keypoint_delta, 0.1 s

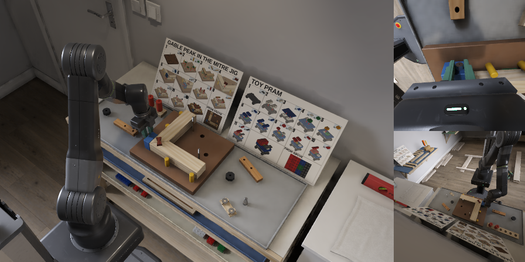R -204 1154 982, 10 99 -7, 58 0 81, 21. Base. Camera 1226, 0 75 66, 100 0 0

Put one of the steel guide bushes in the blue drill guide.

R499499500494500492506500509 B500500500
